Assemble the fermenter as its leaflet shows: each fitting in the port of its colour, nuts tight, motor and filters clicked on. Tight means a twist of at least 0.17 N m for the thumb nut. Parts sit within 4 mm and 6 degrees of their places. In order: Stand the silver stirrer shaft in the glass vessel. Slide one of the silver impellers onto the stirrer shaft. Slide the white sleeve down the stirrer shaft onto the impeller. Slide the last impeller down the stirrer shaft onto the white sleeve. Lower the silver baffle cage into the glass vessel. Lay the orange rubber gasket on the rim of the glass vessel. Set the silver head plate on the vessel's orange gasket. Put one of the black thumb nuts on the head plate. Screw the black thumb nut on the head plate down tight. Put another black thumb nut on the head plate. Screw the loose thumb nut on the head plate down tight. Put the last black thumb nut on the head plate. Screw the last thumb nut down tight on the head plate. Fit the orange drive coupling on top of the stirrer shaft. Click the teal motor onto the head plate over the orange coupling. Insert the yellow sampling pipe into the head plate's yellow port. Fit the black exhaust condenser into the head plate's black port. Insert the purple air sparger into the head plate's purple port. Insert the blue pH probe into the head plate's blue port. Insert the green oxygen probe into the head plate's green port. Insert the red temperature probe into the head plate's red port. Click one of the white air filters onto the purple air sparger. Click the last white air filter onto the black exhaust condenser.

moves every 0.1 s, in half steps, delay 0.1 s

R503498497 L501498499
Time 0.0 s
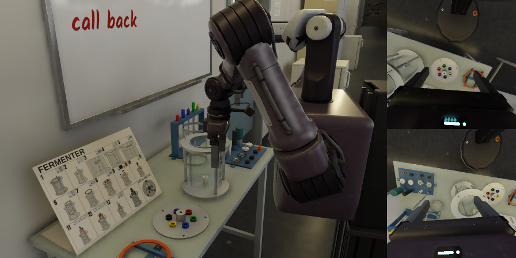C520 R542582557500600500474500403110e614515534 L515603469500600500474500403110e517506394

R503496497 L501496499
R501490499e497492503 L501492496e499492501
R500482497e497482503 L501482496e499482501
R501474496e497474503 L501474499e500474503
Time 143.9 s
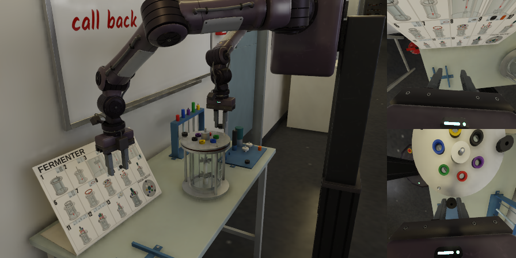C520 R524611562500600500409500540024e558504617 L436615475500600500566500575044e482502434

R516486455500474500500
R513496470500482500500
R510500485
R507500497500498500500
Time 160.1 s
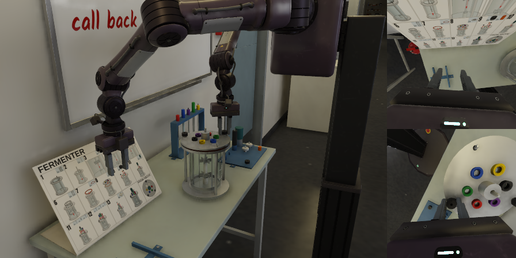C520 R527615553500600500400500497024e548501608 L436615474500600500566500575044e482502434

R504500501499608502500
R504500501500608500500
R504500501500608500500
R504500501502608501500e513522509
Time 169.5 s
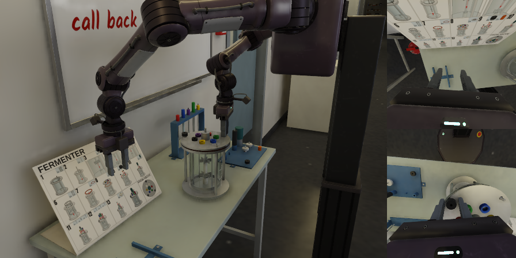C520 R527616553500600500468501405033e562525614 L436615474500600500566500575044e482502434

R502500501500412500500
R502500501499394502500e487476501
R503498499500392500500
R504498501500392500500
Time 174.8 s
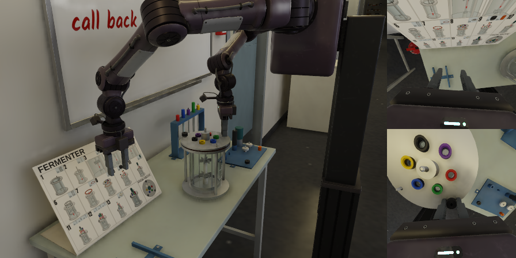C520 R527616553500600500501500600023e557515613 L436615474500600500566500575044e482502434

R504500501500566500500
R504500501500590500500
R504500501500576500500
R504500501500550500500e501506498
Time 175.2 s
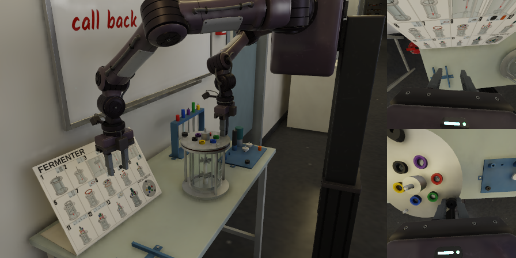C520 R527616553500600500551500586023e559519614 L436615474500600500566500575044e482502434

R503500499500538500500
R502500501500536500500
R502500501500536500500
R502500501500540500500
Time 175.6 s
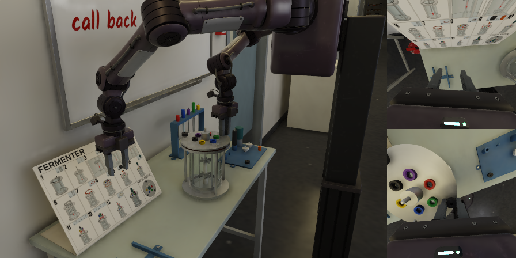C520 R527616553500600500575500567022e560520614 L436615474500600500566500575044e482502434

R502500501500566500500
R503500502500590500500e503506499
R503500502502576501500e494494498
R503500502502550501500
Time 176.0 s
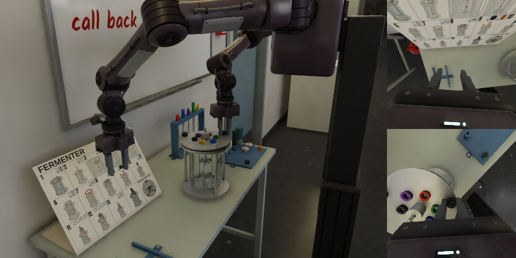C520 R527616553500600500598500520022e561522614 L436615474500600500567500575044e482502434

R503500502500538500500
R503500502500536500500e500502500
R503500502500536500500
R503500502500536500500
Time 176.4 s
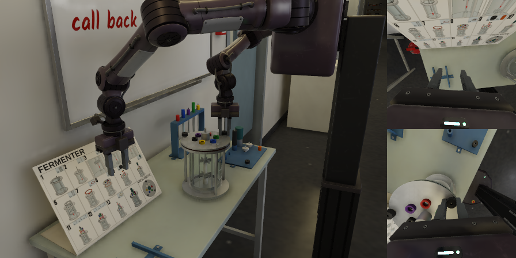C520 R527616553500600500600500490022e561522614 L436615474500600500567500575044e482502434

R503500502500536500500e496496499
R503500502500536500500e490484501
R505500503500536500500
R505500503500538500500
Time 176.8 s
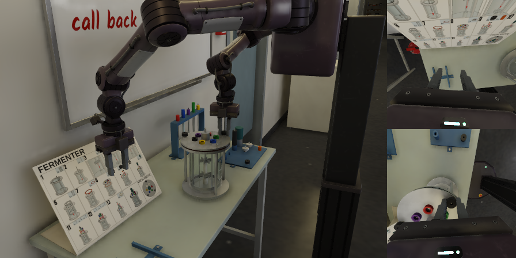C520 R527616553500600500593500464022e560521614 L436615474500600500566500575044e482502434

R506500502500538500500
R506500502500542500500
R506500502500568500500e497498498
R506500502500594500500e494494498
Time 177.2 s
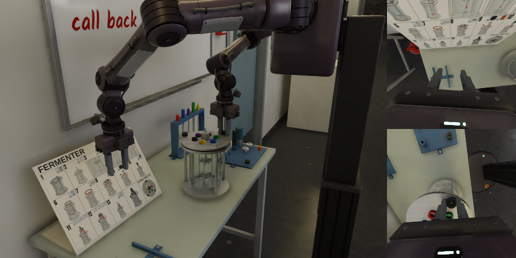C520 R527616553500600500576500435022e561523614 L436615474500600500566500575044e482502434

R506500502500606500500e498500499
R504500501500606500500e497498498
R504498501500486500500e498500499
hold
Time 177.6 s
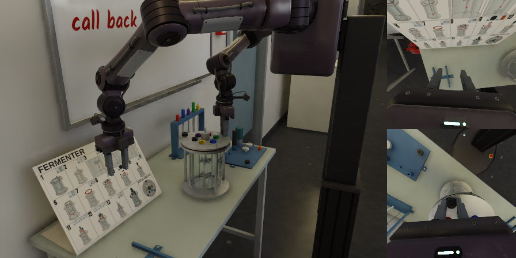C520 R527616553500600500522500402023e561522614 L436615474500600500566500575044e482502434

R502498501
hold
hold
R502498501500538500500e498500499
R502498501500580500500e496494499
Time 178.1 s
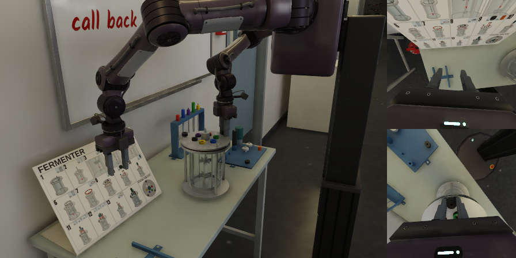C520 R527616553500600500542500409022e561522614 L436615474500600500567500575044e482502434

R502498501499600502500
R502498501499596502510e507510500
R504500501500560500500
hold
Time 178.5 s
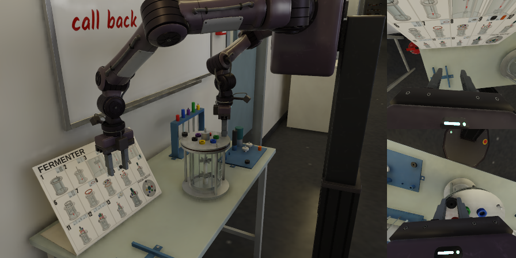C520 R527616553500600500480500402025e562523614 L436615474500600500566500575044e482502434

hold
R502500501500502500500
hold
R503498499
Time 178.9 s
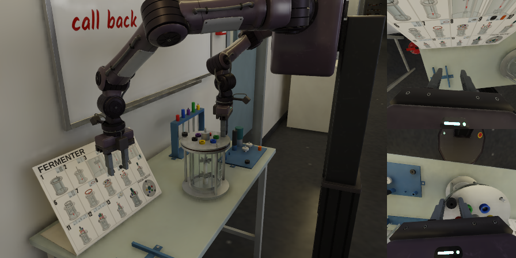C520 R527616554500600500470500404033e562523614 L436615474500600500566500575044e482502434

hold
hold
R501474506500496500500e495482504
R498454513500490500500e491454513
R494464527500478500500e499454516
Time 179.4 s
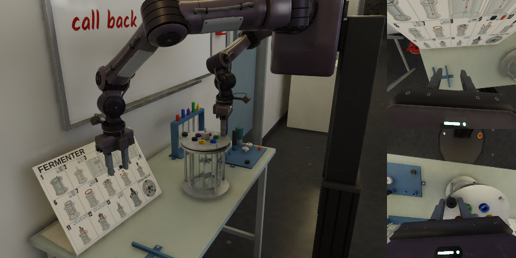C520 R527614554500600500471500404033e561522614 L436615474500600500566500575044e482502434

R492486540500468500507e514472519
R495498547500464500500e521482519
R498502547500464500500e522486517
R502506547500464500500e524486518
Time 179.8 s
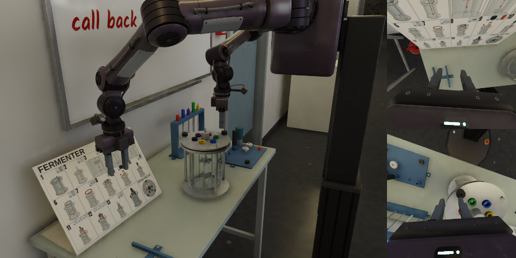C520 R525609562500600500493500400033e564514619 L436615474500600500567500575044e482502434

R506508545500464500500
R510510546500464500500
R513514545500462500500
R519520544500462500500
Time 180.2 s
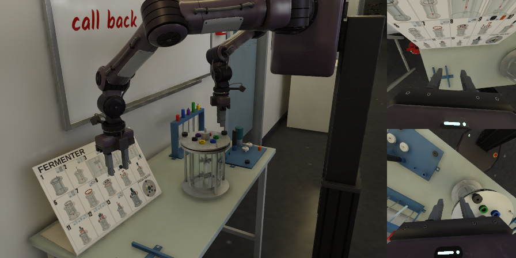C520 R525611572500600500521500402040e570512623 L436615475500600500566500575044e482502434

R523524542500464500500
R527530539499464502500
R529534539501464503500
R533540537502464501500
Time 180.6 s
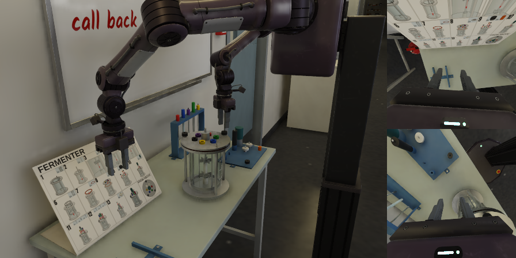C520 R530617581500600500548500412040e577511626 L436615475500600500566500575044e482502434

R537546532500464500500e517502504
R539552528500464500500
R542556528500462500500
R545562523500462500500
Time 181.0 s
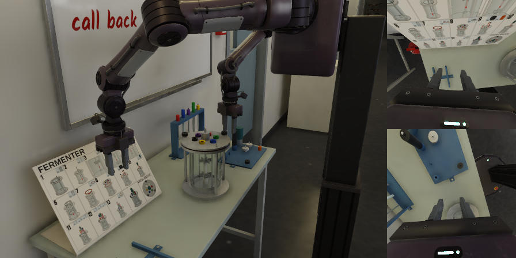C520 R537627589500600500570500429040e583512627 L436615475500600500566500575044e482502434

R547568520502464501500
R550572515501464503500
R551574510499464502500e514536493
R550572507500464500500e517544490
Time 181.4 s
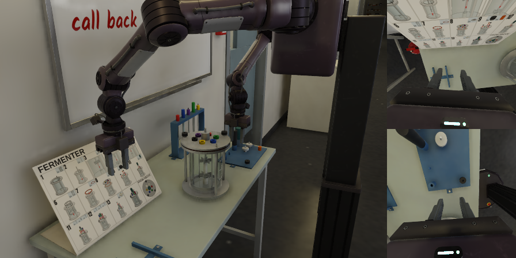C520 R547643593500600500587500451040e586517627 L436615475500600500567500575044e482502434

R550568505500466500500e513542487
R540554501500474500500
R528538497501484503500
R514518497501492503500
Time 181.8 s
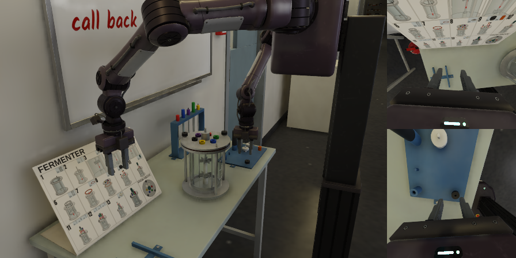C520 R558658595501600500597499474040e589525624 L436615475500600500566500575044e482502434

R506504499
hold
hold
hold
hold
R501498498
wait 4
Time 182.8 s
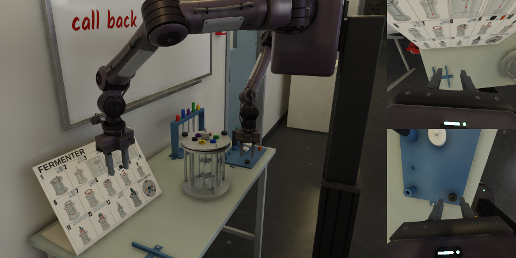C520 R559660594499600500597501477040e589527624 L436615475500600500566500575044e482502434

R501500498
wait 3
R504518498
R507536497499502497500
R505538496
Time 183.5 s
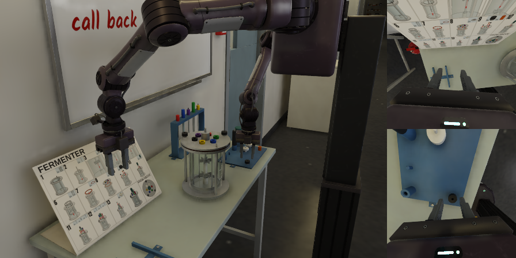C520 R559663594500600500597500477040e588528623 L436615475500600500566500575044e482502434

R502532497
R503518499
hold
hold
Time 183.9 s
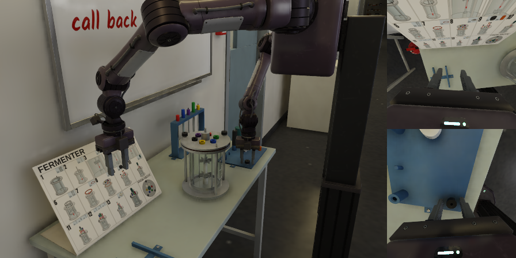C520 R560669594501600500597499477040e586533620 L436615475500600500566500575044e482502434

R501498498502500501460
hold
R501500498
hold
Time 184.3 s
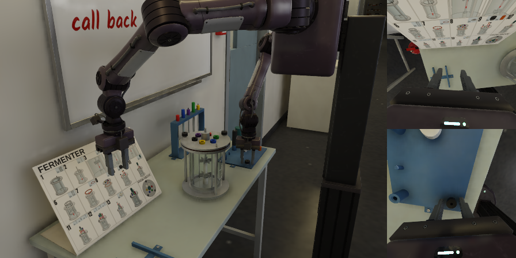C520 R560669594500600500597500477030e586533620 L436615475500600500566500575044e482502434

hold
hold
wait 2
R498468499500498500500
R495434497500496500500
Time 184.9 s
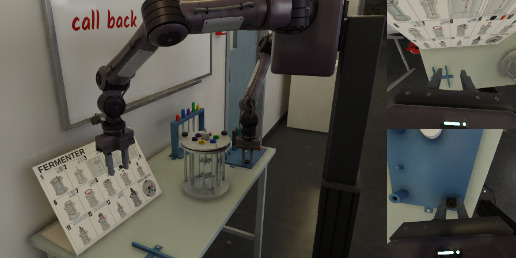C520 R560668593501600500597500477022e586533620 L436615475500600500566500575044e482502434

R484412494500488500500e510444528
R475402488500480500500e503442524
R463400483500474500500e498448518
R457404478498470499500e488456511
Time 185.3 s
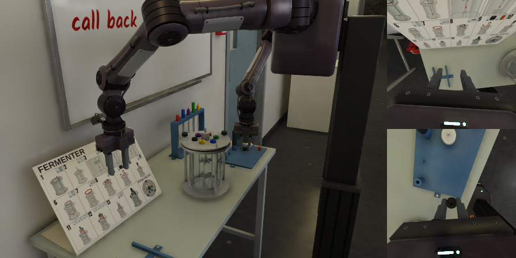C520 R555648592500600500599500488022e589522626 L436615475500600500566500575044e482502434

R452408470499466497500e474462507
R450412467501464498500e461466500
R449416461500462500500
R451420458500462500500
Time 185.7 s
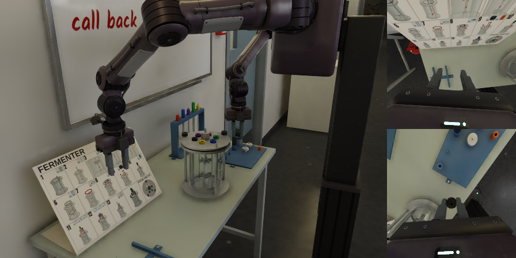C520 R544628585500600500599500514022e585513628 L436615475500600500566500575044e482502434

R452426453500462500500
R454434450500464500500
R456442447501464498500
R461448443500462500500
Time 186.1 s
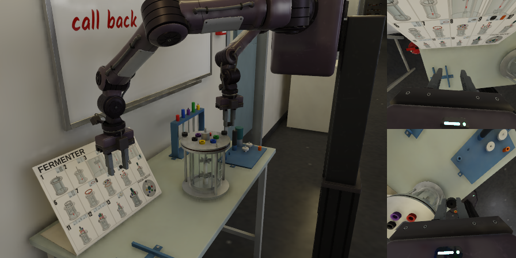C520 R533613575500600500591500542022e575507626 L436615475500600500566500575044e482502434

R464456439500462500500e433480467
R466464436500464500500e430482460
R468472433500464500500e432486457
R472482431500464500500
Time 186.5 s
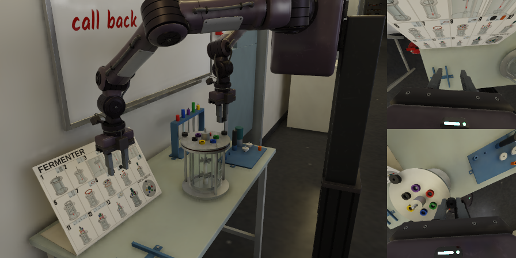C520 R524604561500600500575500566022e560503619 L436615475500600500567500575044e482502434

R476494428500462500500
R480502426499462502500
R484510424499464502500
R489516423499464502500
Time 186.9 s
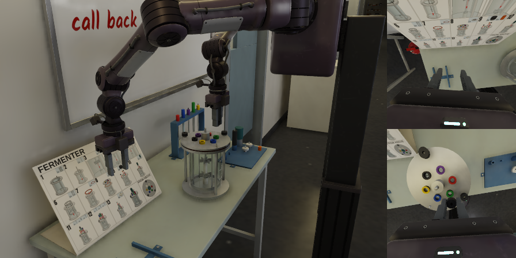C520 R519603544500600500553500585022e547503607 L436615474500600500566500575044e482502434

R495518422499464502500
R497518426500466500500
R500518442500474500500
R502516461499484502500
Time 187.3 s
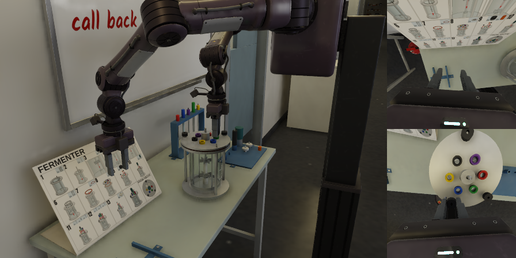C520 R517607528500600501529499596022e537507593 L436615474500600500566500575044e482502434

R503510481499492502500
hold
hold
hold
